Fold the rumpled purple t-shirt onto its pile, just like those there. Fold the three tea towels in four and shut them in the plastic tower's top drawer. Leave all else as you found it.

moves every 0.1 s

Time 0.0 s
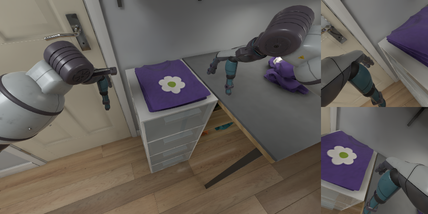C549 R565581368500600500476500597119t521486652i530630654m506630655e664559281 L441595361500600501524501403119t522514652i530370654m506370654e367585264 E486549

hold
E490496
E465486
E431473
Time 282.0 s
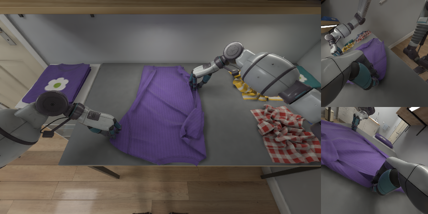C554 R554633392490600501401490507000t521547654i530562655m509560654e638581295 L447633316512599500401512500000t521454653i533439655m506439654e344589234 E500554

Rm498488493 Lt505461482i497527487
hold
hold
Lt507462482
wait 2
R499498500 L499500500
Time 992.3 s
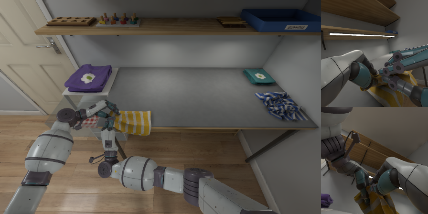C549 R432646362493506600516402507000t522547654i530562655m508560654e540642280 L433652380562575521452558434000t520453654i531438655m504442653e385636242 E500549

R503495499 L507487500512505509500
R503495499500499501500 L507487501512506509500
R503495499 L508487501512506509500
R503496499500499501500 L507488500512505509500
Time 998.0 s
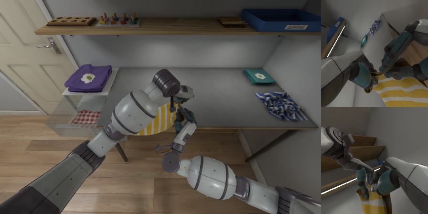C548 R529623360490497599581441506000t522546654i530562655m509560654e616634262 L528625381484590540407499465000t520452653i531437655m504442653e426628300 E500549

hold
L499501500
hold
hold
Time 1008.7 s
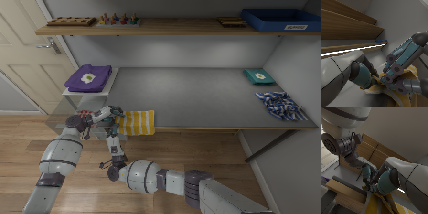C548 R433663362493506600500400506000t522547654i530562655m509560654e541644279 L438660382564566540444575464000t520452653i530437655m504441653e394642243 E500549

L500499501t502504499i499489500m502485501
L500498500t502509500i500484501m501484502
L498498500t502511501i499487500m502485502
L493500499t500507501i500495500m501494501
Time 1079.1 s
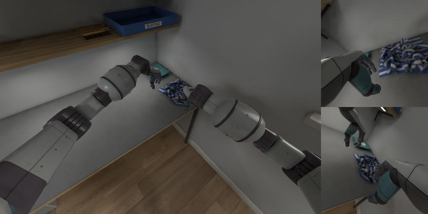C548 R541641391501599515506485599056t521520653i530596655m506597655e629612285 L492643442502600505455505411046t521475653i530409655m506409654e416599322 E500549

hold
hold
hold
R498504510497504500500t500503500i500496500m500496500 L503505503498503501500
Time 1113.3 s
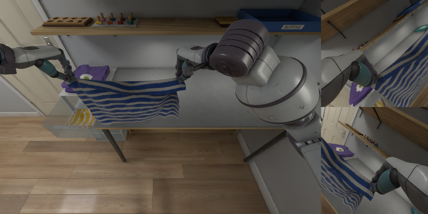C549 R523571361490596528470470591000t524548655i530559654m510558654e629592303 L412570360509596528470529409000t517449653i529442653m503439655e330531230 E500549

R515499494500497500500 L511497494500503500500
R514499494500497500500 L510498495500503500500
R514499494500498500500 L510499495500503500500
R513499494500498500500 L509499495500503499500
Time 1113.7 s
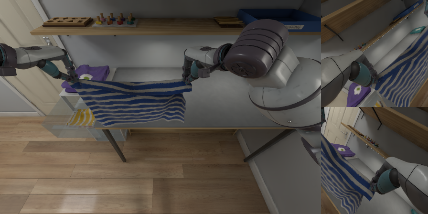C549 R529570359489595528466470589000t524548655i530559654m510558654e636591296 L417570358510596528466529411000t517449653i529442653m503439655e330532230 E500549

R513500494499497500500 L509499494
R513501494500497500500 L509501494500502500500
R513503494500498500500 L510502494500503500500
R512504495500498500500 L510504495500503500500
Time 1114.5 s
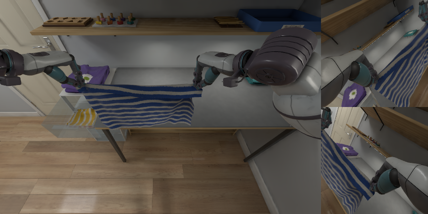C548 R539573354488596526460471587000t524548655i530559654m510558654e649588282 L425572354512595527460530413000t517449653i529442653m503439655e330533231 E500549

R510508495 L507508495500502500500
R506512497 L505512497
R504515499 L503515499
R501519499500499500500 L501519499
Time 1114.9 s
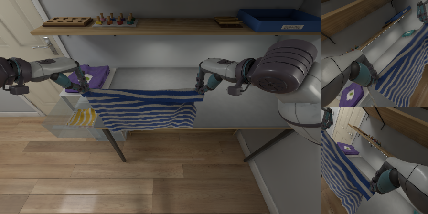C548 R542579353487596526458471586000t524548655i530559654m510558654e653588275 L427578353513595527459530414000t517449653i529442653m503439655e330534231 E500549

R500521499 L500521499
R501521499 L500521499
R501521499 L500521500
R500521500 L500522500
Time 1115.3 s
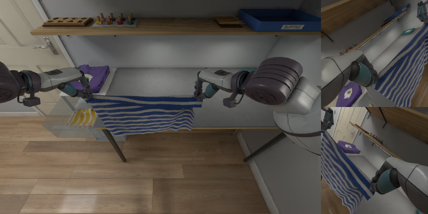C548 R542588353487596526458471586000t524548655i530559654m510558654e654591269 L427587352513595527459530414000t517449653i529442653m503439655e330535231 E500549

R499521500 L499522499
R500521500 L499521499
R500522499 L499521499
R500522499 L500521500
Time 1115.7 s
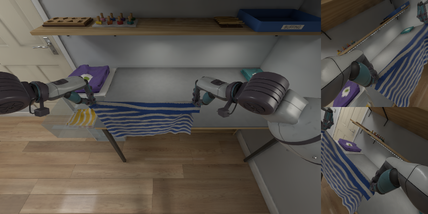C548 R542597352487596526458471586000t524548655i530559654m510558654e654594264 L426596352513595527459530414000t517449653i529442653m503439655e330537232 E500549

R500519500 L500520500
R501512500 L500512500
L500504500
hold
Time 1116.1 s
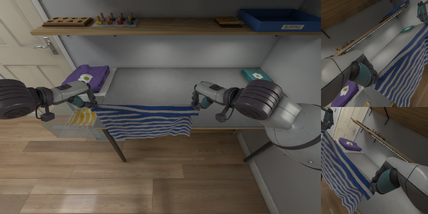C549 R542601352487596526458471586000t524548655i530559654m510558654e655595260 L426600352513595527459530414000t517449653i529442653m503439655e330539232 E500549

hold
R500500500
hold
R500501501
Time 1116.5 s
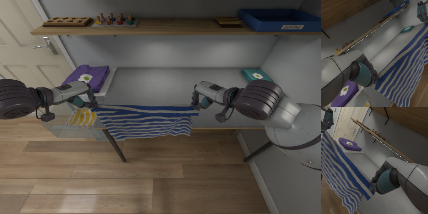C548 R542601352487596526458471586000t524548655i530559654m510558654e655596260 L426600352513595527459530414000t517449653i529442653m503439655e330539232 E500549

hold
L500499500
hold
hold
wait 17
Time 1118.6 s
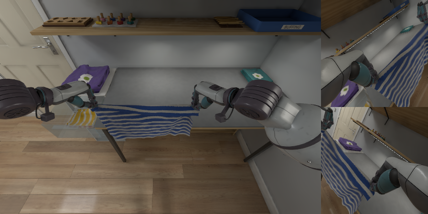C548 R542602353487596526458471586000t524548655i530559654m510558654e654596260 L426600352513595527459530414000t517449653i529442653m503439655e330539232 E500549

hold
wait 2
R500502501 L500502501
R500511501499502500500 L500512501499498500500
R499522502498504499500 L500522502498497501500
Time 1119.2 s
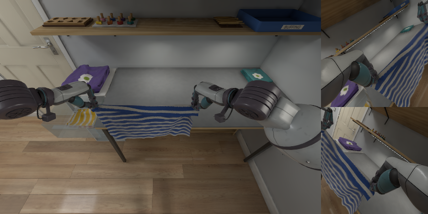C548 R542603353487596526459471586000t524548655i530559654m510558654e654597260 L426602353513596527460530413000t517449653i529442653m503439655e330541233 E500549

R499528502498504499500 L501528502497496501500
R499528503498504499500 L501528502497496501500
R500527502498504499500 L500527502498496502500
R500528501498504499500e494511496 L500527502498496502500
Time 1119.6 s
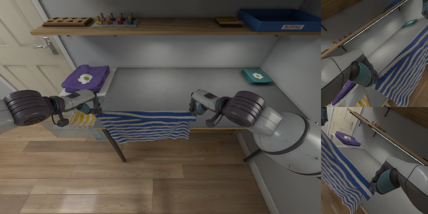C549 R542615354490597523464475590000t524548655i530559654m510558654e651603258 L427614353510597523464525410000t517449653i529442653m503439655e331552236 E500549

R500528502498504499500e494510496 L501528502498496501500
R499527503498504499500 L501528502498496501500
R499526503497504499500 L500526503498496501500
R500526503497504499500 L500526503497496501500
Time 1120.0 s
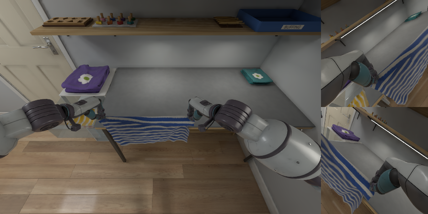C548 R542627355493598520469479593000t524548655i530559654m510558654e647608257 L427626354507598521469522407000t517449653i529442653m503439655e333563238 E500549

R500524505498503498500 L501524504497496502500
R500522506497502498500 L501522506497497502500
R500520507497502499500 L501520507497498501500
R500519508497502499500 L500518508497499501500
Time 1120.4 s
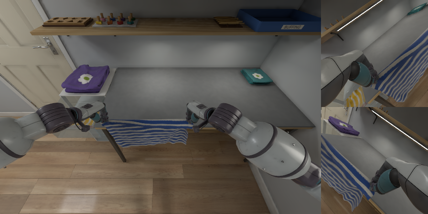C548 R542637357495599516472483595000t524548655i530559654m510558654e644612257 L427636356505599516473517405000t517449653i529442653m503439655e337573240 E500549

R499519507497502499500 L500519508497499501500
R500518508497502499500 L500518508497498501500e507515509
R500517509497502499500 L501517509497498501500
R500515511497501499500 L501515511497498501500
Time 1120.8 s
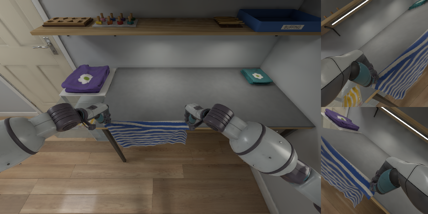C548 R542645360497599511474488596000t524548655i530559654m510558654e640616259 L427643360504599512475512404000t517449653i529442653m503439655e340580244 E500549

R500514514498501499500 L500514513497498501500
R500511517499502500500 L500511516
R500508519499502500500 L500509519499499501500
R500507520498502499500 L500508520499498501500
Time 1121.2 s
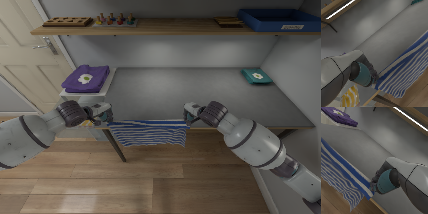C548 R542650367498600508477491597000t524548655i530559654m510558654e636618263 L427649366502600508477509403000t517449653i529442653m503439655e344587249 E500549

R500507520 L501507521498498501500
R500507521499502500500e492501514 L500507521498498501500
R500507521499502500500 L500506521499498500500
R500505522499502500500 L500505521499498500500
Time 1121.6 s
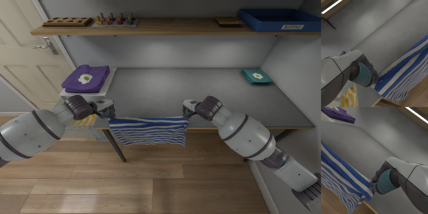C549 R542653376499600506479494598000t524548655i530559654m510558654e631619269 L427652375502600505480506402000t517449653i529442653m503439655e349593256 E500549

R500504521 L500504521
R500502522500501500500 L501502522
R500502522 L500502522500499501500
R501500523499501499500 L500501523
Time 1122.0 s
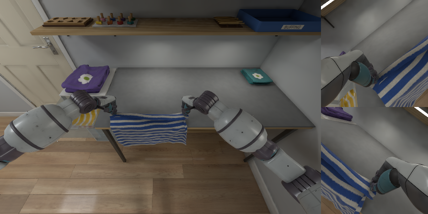C548 R542654385499600504481495598000t524548655i530559654m510558654e627620275 L427653384501600504481504402000t517449653i529442653m503439655e354597263 E500549

R500500523 L500500523
R500500524 L500500523500499500500
R500501523 L500501523499499500500
R500500523500501500500 L500500523
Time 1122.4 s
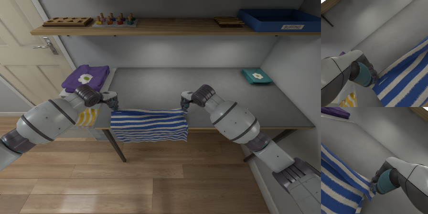C548 R542655395500600503481497598000t524548655i530559654m510558654e622620282 L427653394501600503482503402000t517449653i529442653m503439655e359600270 E500549

R501500523 L500500523e510501518
R500500523 L500501523500499500500
R500500523500501500500 L500500523
R501500523 L500500523500499501500
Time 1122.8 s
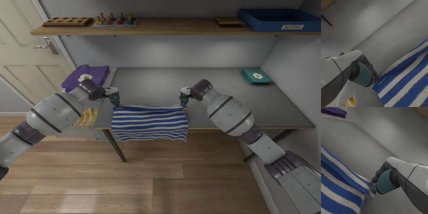C548 R542655404500600502482498598000t523548655i530559654m510558654e617619288 L427653404501600502483502402000t517449653i529442653m503439655e363601278 E500549

R501500523500501500500 L500500523500499501500
R501501522e491494516 L501501523
R500500523500501500500 L500500523500499500500
R500500523 L500500523
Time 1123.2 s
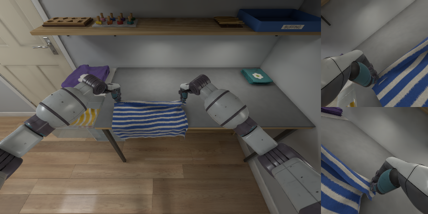C548 R542655414500600501484499599000t523548655i530559654m510558654e613617295 L427653414501600502484502401000t517449653i529442653m503439655e369602285 E500549

R500501523 L500501523499499501500
R500501523500501499500 L500501522
R500500523499501500500 L500500523
R501500521 L500500521
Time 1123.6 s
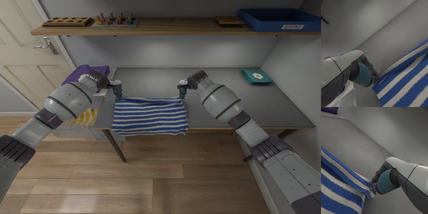C548 R541655424500600500484500599000t523548655i530559654m510558654e607614301 L426654424500600500485500401000t517449653i529442653m503439655e375602293 E500549

R500500513 L501500513
R500500505 L500500504500499500500
hold
hold
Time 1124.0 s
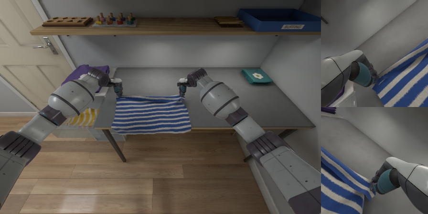C549 R541655428500600500484500599000t523548655i530559654m510558654e605613304 L427654427500600500486500401000t517449653i529442653m503439655e378601295 E500549

L500500500
hold
R501501500 L500501501
hold
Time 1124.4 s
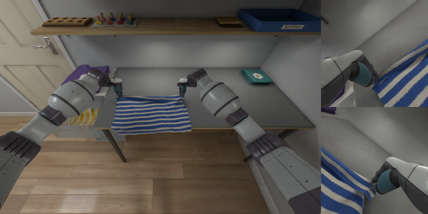C549 R542655427500600500485500599000t523548655i530559654m510558654e605614303 L427654427500600500486500401000t517449653i529442653m503439655e378602295 E500549

hold
R500500500
hold
hold
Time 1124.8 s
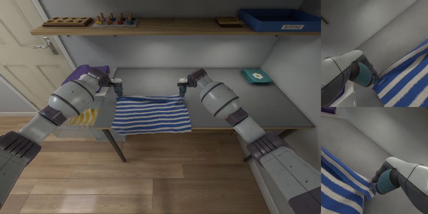C548 R542655427500600500485500599000t523548655i530559654m510558654e605614303 L427654427500600500486500401000t517449653i529442653m503439655e378602295 E500549

hold
hold
hold
hold
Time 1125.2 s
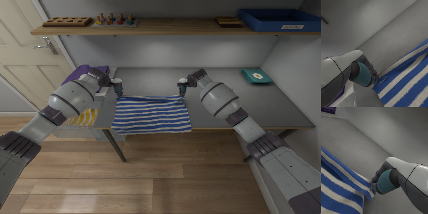C548 R542656427500600500485500599000t523548655i530559654m510558654e605614303 L427654427500600500486500401000t517449653i529442653m503439655e378602295 E500549

hold
hold
L500500504
L500501507
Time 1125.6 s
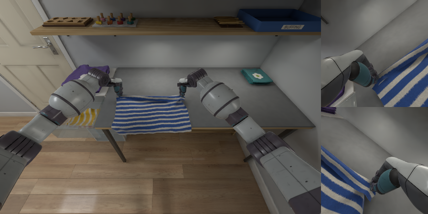C548 R542655427500600500485500599000t523548655i530559654m510558654e605614304 L427654428500600500486500401000t517449653i529442653m503439655e378602296 E500549

R500500500 L500501509
L499501508
R499500500 L500500508
R499499500 L500499507
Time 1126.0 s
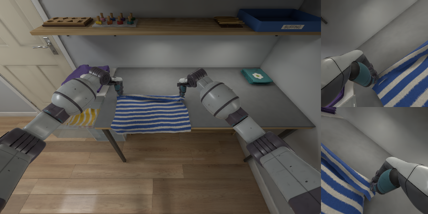C548 R541655427500600500485500599000t523548655i530559654m510558654e605614303 L427654431500600500486500401000t517449653i529442653m503439655e381601298 E500549

R500495497 L500494502
R500491495 L500486496e492493498
R500488494 L500482492
R500487494 L499482491
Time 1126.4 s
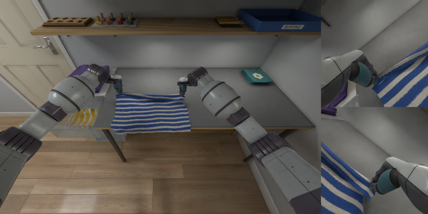C548 R541652426500600500485500599000t523548655i530559654m510558654e606613303 L427649430500600500486500401000t517449653i529442653m503439655e378599298 E500549

R500489494 L499484491500500500500
R500489494 L500484491
R500490492 L500485488
R500491490 L500486484
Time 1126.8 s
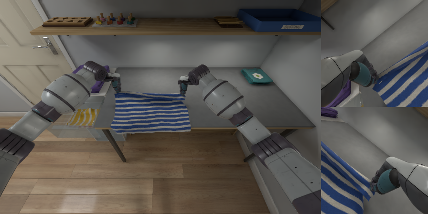C549 R541647422499600500485500599000t523548655i530559654m510558654e608613302 L427642425500600501486501401000t517449653i529442653m503439655e374597295 E500549

R500491489 L500486482
R500491489 L499485482
R500492489 L500486482
R500494489 L500488482
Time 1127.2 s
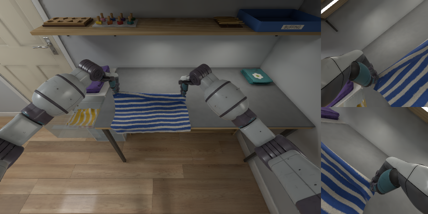C548 R541644418499600500485500599000t524548655i530559654m510558654e611613300 L427636417500600501486501401000t517449653i529442653m503439655e369596291 E500549

R500494487e509498496 L500490481
R500496485 L500493480
R500496484 L499496480
R500496484 L500496480
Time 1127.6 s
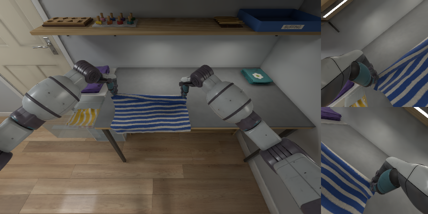C548 R541641411499600500485499599000t524548655i530559654m510559654e615613297 L427633409500600501486501401000t517449653i529442653m503439655e364595285 E500549

R500496484 L499496480e488493488
R500497484 L500496480
R500497484 L499496480
R500498484 L500497480
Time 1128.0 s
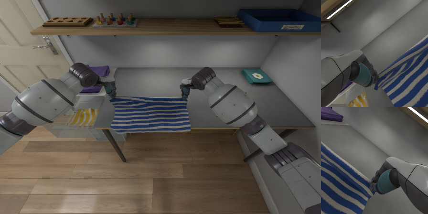C548 R541640405499600500485499599000t524548655i530559654m510559654e618614293 L427632400500600501486501401000t517449653i529442653m503439655e359593280 E500549

R500500484499500499500 L499499481499500500500
R500502484498500499500 L500503480498500500500
R500504485 L500506480
R500503485498500500500 L500505481498500500500
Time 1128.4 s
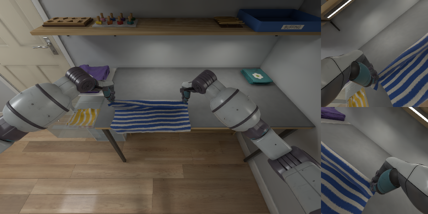C549 R542641398500600499485501599000t523548655i530559654m510559654e620615290 L427633392500600499486499401000t517449653i529442653m503439655e356592274 E500549

R500504484497500500500 L500505480
R500503484 L499505480498500500500
R500503485498500499500 L500505480497500500500
R500504485498500499500 L500506481
